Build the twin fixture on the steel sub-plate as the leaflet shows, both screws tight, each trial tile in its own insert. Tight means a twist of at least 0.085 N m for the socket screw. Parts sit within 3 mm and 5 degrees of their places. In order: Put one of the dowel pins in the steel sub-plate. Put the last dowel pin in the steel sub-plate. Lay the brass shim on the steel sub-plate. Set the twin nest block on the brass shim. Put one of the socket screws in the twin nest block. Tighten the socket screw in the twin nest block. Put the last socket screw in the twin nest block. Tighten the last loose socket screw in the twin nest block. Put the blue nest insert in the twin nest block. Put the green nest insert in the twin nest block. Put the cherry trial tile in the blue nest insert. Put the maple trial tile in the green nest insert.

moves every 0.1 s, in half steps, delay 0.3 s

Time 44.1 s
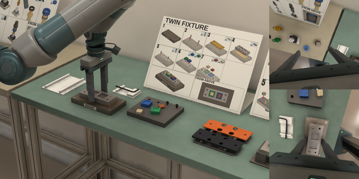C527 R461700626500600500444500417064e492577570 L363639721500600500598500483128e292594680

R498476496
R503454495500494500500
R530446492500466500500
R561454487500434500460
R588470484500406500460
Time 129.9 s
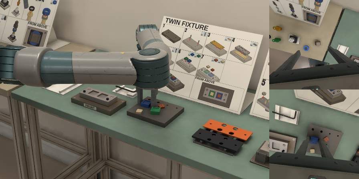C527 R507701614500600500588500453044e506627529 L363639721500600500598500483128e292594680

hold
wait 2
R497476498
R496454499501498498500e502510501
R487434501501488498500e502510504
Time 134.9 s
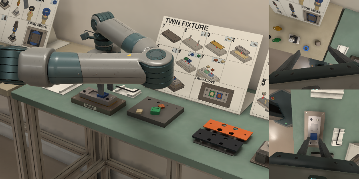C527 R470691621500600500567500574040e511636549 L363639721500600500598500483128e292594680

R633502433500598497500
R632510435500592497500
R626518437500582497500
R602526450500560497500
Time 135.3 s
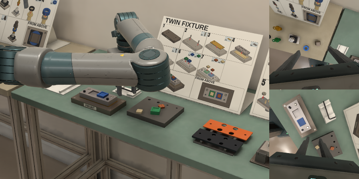C527 R491689612499600500596501528044e507629530 L363639721500600500598500483128e292594680

R574532462500536497500
R542524478500518497500
hold
R506502495
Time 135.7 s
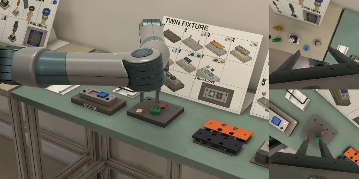C527 R510693603499600500599501485044e502624518 L363639721500600500598500483128e292594680

hold
hold
hold
hold
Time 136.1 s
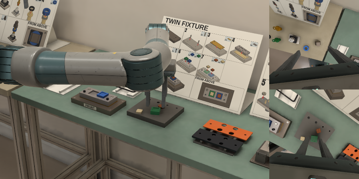C527 R514695601500600500598500480044e501623517 L363639721500600500598500483128e292594680

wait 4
R497498500
hold
hold
hold
R496510499
R496520499
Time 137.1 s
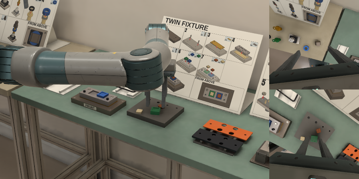C527 R514696601500600500598500480044e501623517 L363639721500600500598500483128e292594680

R496528499
R498524499
R498516499
hold
hold
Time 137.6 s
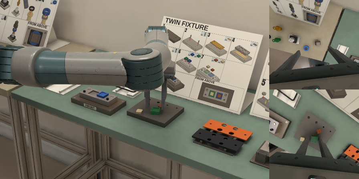C527 R514698601500600500598500480044e501623517 L363639721500600500598500483128e292594680

hold
R498498499500500500460
R498498499500500500460
R498498499500500500469
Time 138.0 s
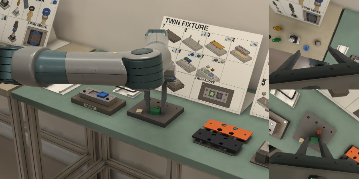C527 R514701601500600500598500480044e501623517 L363639721500600500598500483128e292594680

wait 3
R497474498e501510498
R496452499e501508498
R484432506500490500500
R464430516500478500500
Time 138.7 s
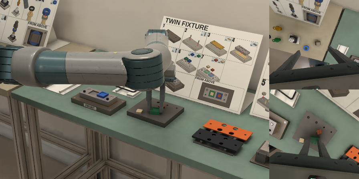C527 R514701601500600500598500480031e501623517 L363639721500600500598500483128e292594680

R431444532500456500500
R403462547500436500500
R383478557500424500500
R375486558499420502500
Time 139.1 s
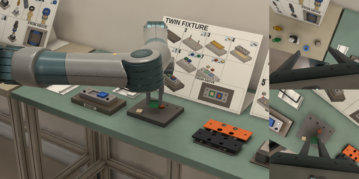C527 R512692602500600500599500485031e502624517 L363639721500600500598500483128e292594680

R372492559499420502500
R372496559500422503500
R371502561500424503500
R373504562500426503500
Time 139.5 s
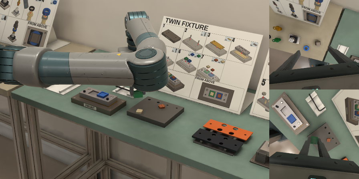C527 R496687610501600500597499522031e505627526 L363639721500600500598500483128e292594680

R374510560500430503500
R382514556500440500500
R402520545500456500500
R427522534500474500500
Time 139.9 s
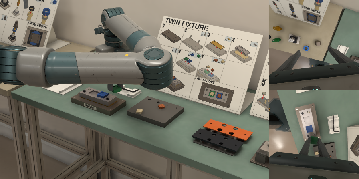C527 R475688620500600500579500561031e511634545 L363639721500600500598500483128e292594680

R456516518
hold
R490502500502498501500
R496500499
